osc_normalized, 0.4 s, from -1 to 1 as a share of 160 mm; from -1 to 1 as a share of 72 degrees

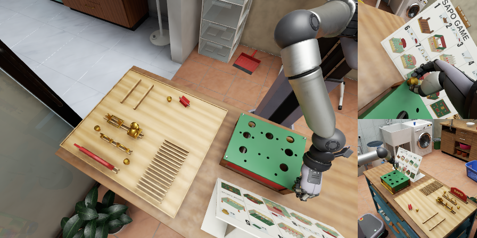R 547 -170 118, -1 1 -100, 100 3 -1, 16, tips 7 25 104, 20 52 105, 6 56 105, -8 34 50. Base. Camera 722 -517 748, -46 -14 -88, -24 97 -3

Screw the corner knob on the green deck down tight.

[0.004, 0.000, -0.002, 0.002, -0.001, -0.186, 1.00, 0.019, 0.024, -0.017, 0.000, -0.012, -0.002, -0.001, -0.011, -0.006, 0.000, 0.006, -0.008, 0.000, 0.000, 0.000]
